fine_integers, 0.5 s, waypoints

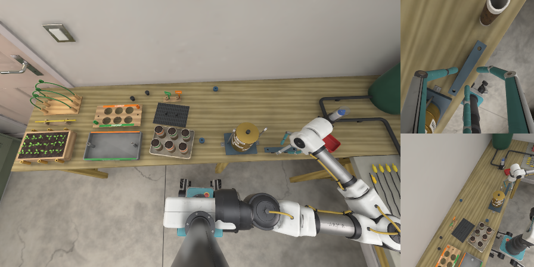R 335 -464 60, 0 0 -100, -100 -4 0, 55, tips 0 -34 199, 29 17 199, -29 17 200. Base. Camera 71 -10 961, 36 1 -93, 2 -100 -1
33489,-46445,6004,-22636,21737,-42,5451,0,-3383,19925,2937,1678,19927,-2894,1650,19954,0,0,0

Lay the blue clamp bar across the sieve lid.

33554,-46471,3247,-22731,21638,-21,5468,0,-3387,19922,2968,1640,19920,-2927,1660,19960,4,6,-1
